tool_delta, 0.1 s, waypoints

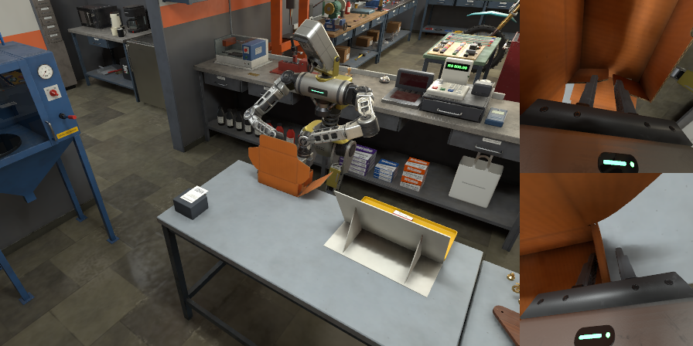R -15 1049 1554, -37 85 -37, -81 -10 57, 34. L 184 1003 1448, -4 100 -6, 57 7 82, 31. Base. Camera 1883, -2 56 83, 100 3 0

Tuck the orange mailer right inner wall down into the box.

R503502498492505495499 L497501510498500500502 B500500500
